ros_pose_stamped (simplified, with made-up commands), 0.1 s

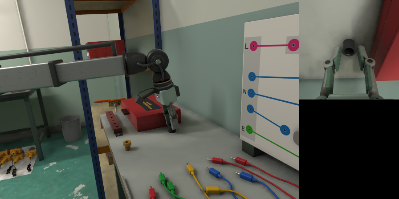R 892 -250 34, 18 0 -98, 1 100 0, 34. Camera 611 -871 310, 30 92 -26, 94 -33 -8
pose: {position: {x: 0.8922, y: -0.2499, z: 0.0341}, orientation: {x: 0.004, y: 0.996, z: 0.000, w: 0.090}}
gripper: {position: 0.0343}

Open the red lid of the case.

pose: {position: {x: 0.8880, y: -0.2430, z: 0.0652}, orientation: {x: 0.004, y: 0.996, z: 0.000, w: 0.090}}
